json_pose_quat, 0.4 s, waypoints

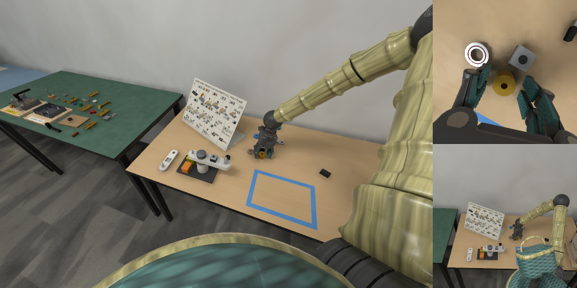R 629 -430 27, 1 0 -100, -30 -95 -1, 60. Base. Head -16 45. Camera 128 -23 697, 68 -19 -71, -27 -96 0
{"arm": {"position": [0.629, -0.430, 0.027], "rotation": [0.003, -0.989, 0.150, -0.005], "gripper": 0.060}, "base": [0.000, 0.000, 0.000], "head": [-0.278, 0.786]}

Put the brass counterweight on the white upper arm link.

{"arm": {"position": [0.630, -0.429, 0.028], "gripper": 0.047}, "head": [-0.276, 0.786]}
